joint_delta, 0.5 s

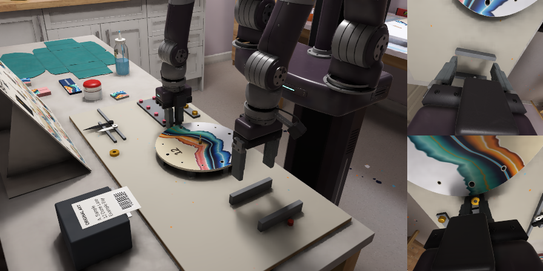R joints -8 29 32 106 0 13 -81, 386 -143 25, 1 0 -100, 100 -3 1, 20. L joints 5 13 38 103 0 26 -95, 394 218 94, 1 0 -100, -100 0 -1, 80. Torso joints 715. Base. Camera 862 685 562, -50 -70 -51, -83 56 3

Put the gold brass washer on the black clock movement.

R499461488524493522508495 B500500500
